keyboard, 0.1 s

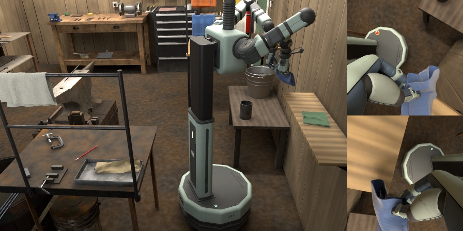R 664 672 1740, 46 70 54, -47 71 -52, 0, tips 11 30 106, 18 42 106, 2 43 106, -11 40 103. L 631 671 1837, 70 69 -16, 68 -72 -16, 0, tips 14 -29 106, 18 -42 106, 5 -42 106, -11 -38 102. Base. Camera 1724, -2 47 88, 100 4 0

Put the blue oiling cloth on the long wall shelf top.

R> x1 B 4 0 -2.5
